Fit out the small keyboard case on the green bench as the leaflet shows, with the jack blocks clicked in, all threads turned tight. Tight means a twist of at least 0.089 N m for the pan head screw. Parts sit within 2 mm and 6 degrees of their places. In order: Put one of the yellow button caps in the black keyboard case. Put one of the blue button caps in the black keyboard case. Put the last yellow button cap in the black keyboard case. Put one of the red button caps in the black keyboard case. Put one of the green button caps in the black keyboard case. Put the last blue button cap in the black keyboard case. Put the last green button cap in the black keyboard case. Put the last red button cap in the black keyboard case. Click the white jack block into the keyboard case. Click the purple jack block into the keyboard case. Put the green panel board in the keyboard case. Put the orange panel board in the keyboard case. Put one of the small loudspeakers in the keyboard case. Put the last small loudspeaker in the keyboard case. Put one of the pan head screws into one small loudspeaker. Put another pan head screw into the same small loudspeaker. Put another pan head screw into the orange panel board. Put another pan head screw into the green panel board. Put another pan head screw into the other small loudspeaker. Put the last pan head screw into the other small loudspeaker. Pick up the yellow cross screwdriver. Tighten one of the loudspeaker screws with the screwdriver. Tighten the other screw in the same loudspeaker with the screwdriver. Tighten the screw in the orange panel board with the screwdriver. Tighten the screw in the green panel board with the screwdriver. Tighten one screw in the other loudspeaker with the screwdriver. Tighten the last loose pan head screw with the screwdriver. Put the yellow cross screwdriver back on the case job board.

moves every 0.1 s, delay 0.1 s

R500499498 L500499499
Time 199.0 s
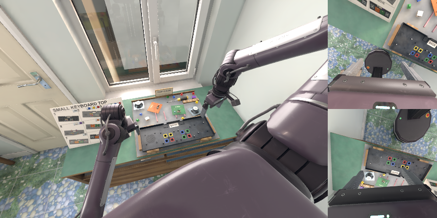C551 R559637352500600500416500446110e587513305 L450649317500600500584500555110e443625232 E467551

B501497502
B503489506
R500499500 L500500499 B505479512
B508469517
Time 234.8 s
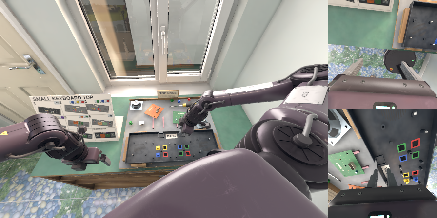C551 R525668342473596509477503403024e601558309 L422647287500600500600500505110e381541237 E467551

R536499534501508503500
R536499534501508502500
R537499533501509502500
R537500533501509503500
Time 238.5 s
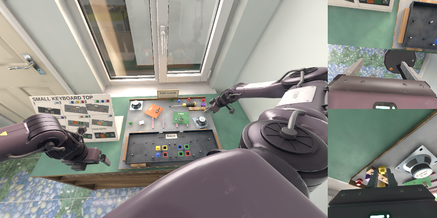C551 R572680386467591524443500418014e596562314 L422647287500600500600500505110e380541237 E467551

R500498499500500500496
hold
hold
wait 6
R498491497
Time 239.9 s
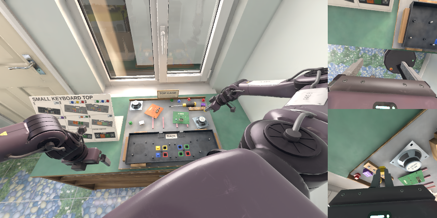C551 R567671382466591522446500416011e602558307 L422647287500600500600500505110e380541236 E467551

R466476469500491499500
R463481465499490499500
R462486464499490500500
R462489464499490500500
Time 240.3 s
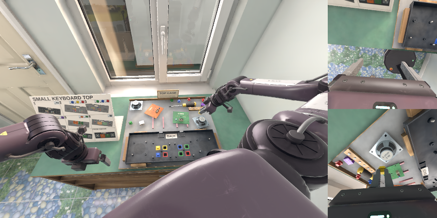C551 R551662368465592517458501409011e606556300 L422647287500600500600500505110e380541237 E467551

R461491464500490500500
R461494463500490500500
R461496463499490500500
R461498463499490500500
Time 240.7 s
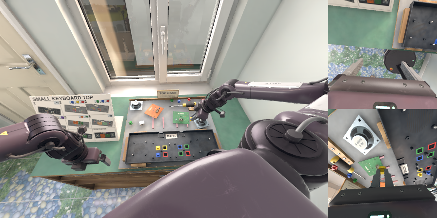C551 R534660352463592511473500404011e606555300 L422647287500600500600500505110e380541237 E467551

R460499463500490500500
R460501463500490501500
R461503463500490501500
R462506464500490501500
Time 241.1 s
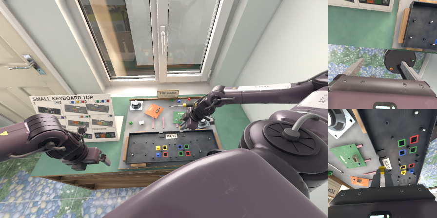C551 R517660336461592505488500401011e603557307 L422647287500600500600500505110e381541237 E467551

R463509465500490501500
R466512468500491501500e477509528
R470513472501493501500
R478514480501495501500
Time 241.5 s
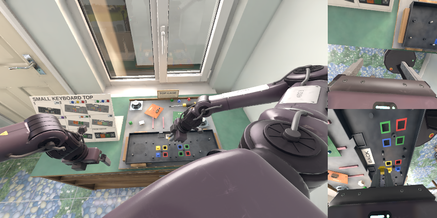C551 R502666323460591500501500400011e594561317 L422647287500600500600500505110e381541237 E467551

R486516484500496501500
R492513491
R497509495500499500500
R500504499
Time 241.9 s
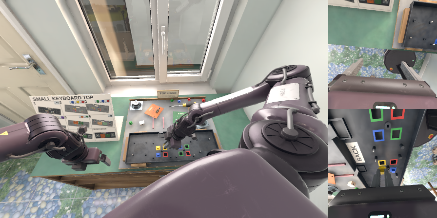C551 R498672318459591498505500400011e588565322 L422647287500600500600500505110e381541237 E467551

R500501499
hold
hold
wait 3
R500503499
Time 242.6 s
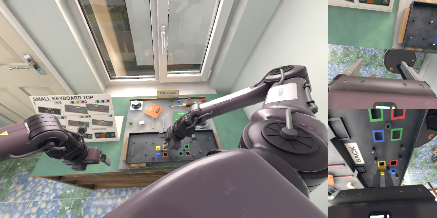C551 R498672318459591498505500400011e588565322 L422647287500600500600500505110e381541237 E467551

R500507499
R500509499
R500509500
R500508499
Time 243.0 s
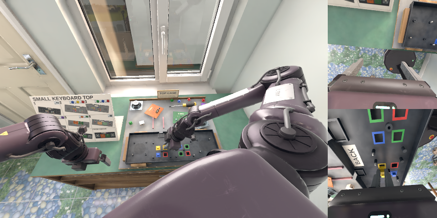C551 R498676319459591498505500400011e587566323 L422647287500600500600500505110e381541237 E467551

R500507499
R500505499
R500502499
R500501499
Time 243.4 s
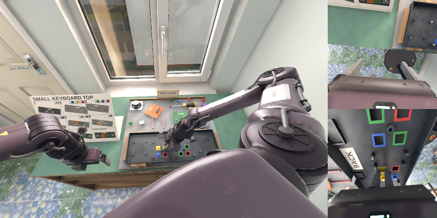C551 R498678319459591498505500400011e586567323 L422647287500600500600500505110e381541237 E467551

hold
hold
R500500499500500500513
hold
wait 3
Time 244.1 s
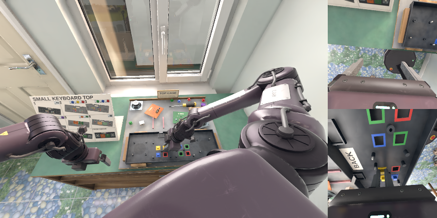C551 R498679319459591498505500400018e586568323 L422647287500600500600500505110e381541237 E467551

hold
hold
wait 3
R500492499
R501484501500501499500
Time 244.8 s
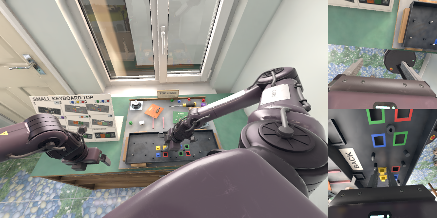C551 R498677319459591498505500400024e586567323 L422647287500600500600500505110e381541237 E467551

R505480509499505499500
R511480521499509498500
R517483533499514497500
R521486543499518496500
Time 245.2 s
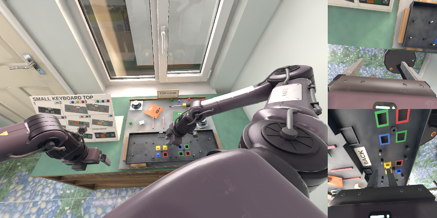C551 R501670325461592501495499400024e590564321 L422647287500600500600500505110e381541237 E467551

R523489548499520496500
R524492549499520496500
R525494549499520497500
R524494549500521498500
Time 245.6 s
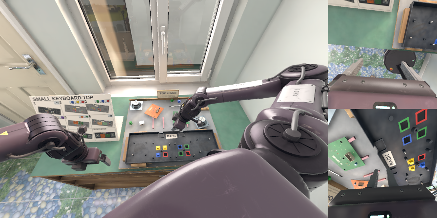C551 R513666350469594511462498408024e594561317 L422647287500600500600500505110e381541237 E467551

R524496548501521498500e496496505
R524497549501521498500
R524497549501521499500
R524499548502521499500
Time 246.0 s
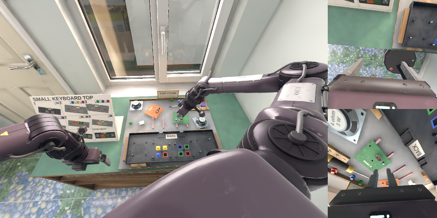C551 R524665372476595521434500425024e592560319 L422647287500600500600500505110e381541237 E467551

R524499548502521500500
R524500549503521501500
R525501549503521501500
R524502548503520501500
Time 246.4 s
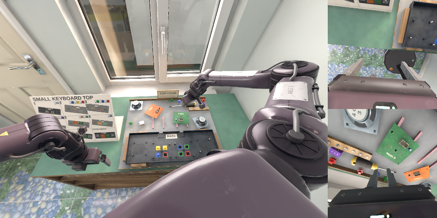C551 R535665394483594530414501450024e588562322 L422647287500600500600500505110e381541237 E467551

R522503544504518501500e481505513
R519504539504517502500e480505513
R515505531503514502500
R512506523503510501500
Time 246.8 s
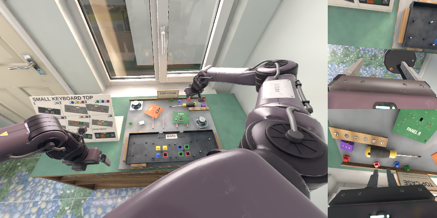C551 R543668411489592537404500473024e580564327 L422647287500600500600500505110e381541236 E467551

R508506514502506501500
R504505507501503500500
R501503502
R500500499
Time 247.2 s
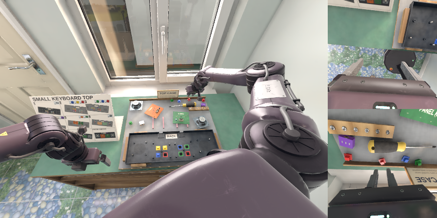C551 R546671416491591539402500479024e576567329 L422647287500600500600500505110e381541236 E467551

hold
hold
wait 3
R499501498500498500500
R499503498500494500500
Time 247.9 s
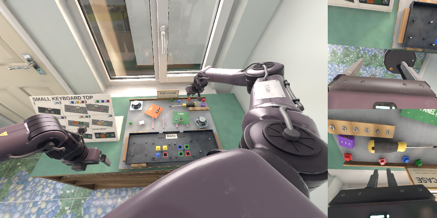C551 R546671416491591540402500479024e577567329 L422647287500600500600500505110e381541236 E467551

R500505498500490500500
R500505497500488500500
R499505497501489500500
R500506498501491500500
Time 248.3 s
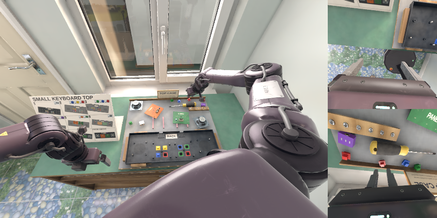C551 R546674416485591538407500464024e576568329 L422647287500600500600500505110e381541236 E467551

R500509498
R499511498500498500500
R499508499
R500505498
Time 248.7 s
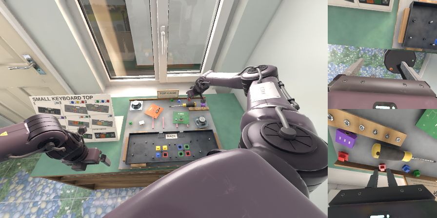C551 R545678416483591537409500458024e574571330 L422647287500600500600500505110e381541236 E467551

hold
hold
R499498499500500500485
hold
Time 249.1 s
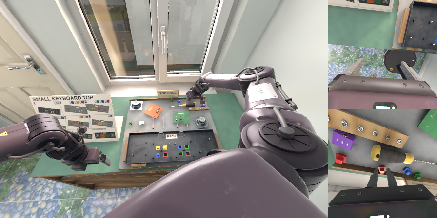C551 R546679416483591537409500458024e574571330 L422647287500600500600500505110e381541237 E467551

hold
hold
hold
hold
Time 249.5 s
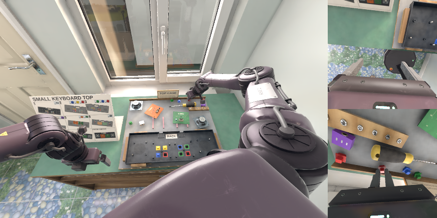C551 R545679416483591537409500458011e574571330 L422647287500600500600500505110e381541236 E467551

R500498498500500500497
hold
R500499499500500500497
R500499499500500500497
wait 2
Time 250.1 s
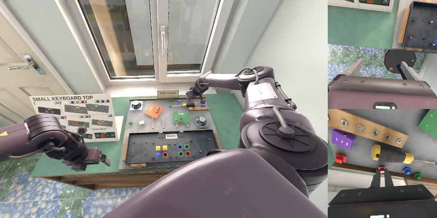C551 R545679416483591537409500458011e574571330 L422647287500600500600500505110e381541237 E467551

R499491497
R498483493500499500500
R494475483500496500500
R489471472499492499500
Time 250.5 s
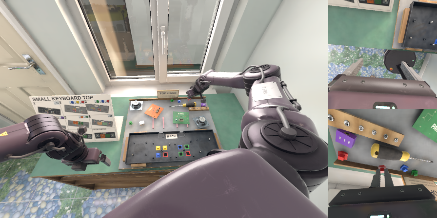C551 R544673412482591536410500455011e579567327 L422647286500600500600500505110e381541236 E467551

R484473462498488498500
R480478455498486498500
R478483452498485498500
R478486451498484498500
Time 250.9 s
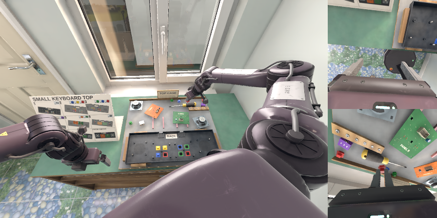C551 R536663394478593530421501439011e590561321 L422647287500600500600500505110e380541237 E467551

R478489450499484499500
R478492449499484500500
R478494448498484500500
R477494449498484500500
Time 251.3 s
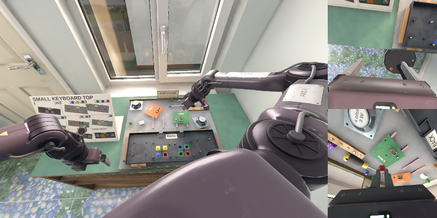C551 R526660373473594522438501421011e596559315 L422647287500600500600500505110e381541237 E467551

R477496449499484500500
R478498449499484500500
R478500449499484501500
R478501449500484501500
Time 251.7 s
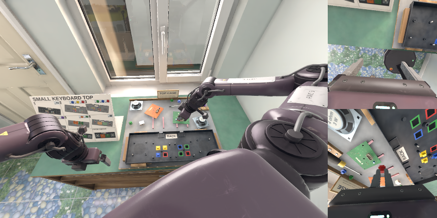C551 R516659351468594514460499409011e599559312 L422647287500600500600500505110e381541237 E467551

R478502449500484501500
R477504449500484502500
R477506449500485503500e492503510
R478508451501485503500e489503512
